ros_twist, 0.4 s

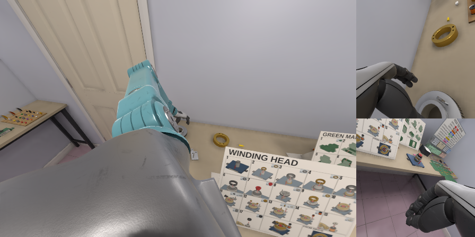R 331 -350 164, 4 6 -100, 98 18 5, 0, tips 16 43 124, 23 53 125, 6 50 125. L 230 675 107, 0 0 -100, -97 -25 0, 90, tips 15 6 125, 24 -99 125, 7 -99 126. Base. Head 75 41. Camera 50 81 714, 19 73 -66, 97 -25 0

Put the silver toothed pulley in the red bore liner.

right_twist: {linear: {x: 0.000, y: 0.000, z: 0.000}, angular: {x: 0.00, y: 0.00, z: 0.00}}
right_gripper: {position: 0.000}
right_thumb: {thumb_x: 0.000, thumb_y: 0.000, thumb_z: 0.000}
right_index: {index_x: 0.000, index_y: 0.000, index_z: 0.000}
right_middle: {middle_x: 0.000, middle_y: 0.000, middle_z: 0.000}
left_twist: {linear: {x: -0.010, y: 0.013, z: -0.012}, angular: {x: 0.00, y: 0.00, z: 0.03}}
left_gripper: {position: 0.090}
left_thumb: {thumb_x: 0.000, thumb_y: 0.000, thumb_z: 0.000}
left_index: {index_x: 0.000, index_y: 0.000, index_z: 0.000}
left_middle: {middle_x: 0.000, middle_y: 0.000, middle_z: 0.000}
cmd_vel: {linear: {x: 0.000, y: 0.000}, angular: {z: 0.000}}
head: {pan: 0.00, tilt: 0.00}
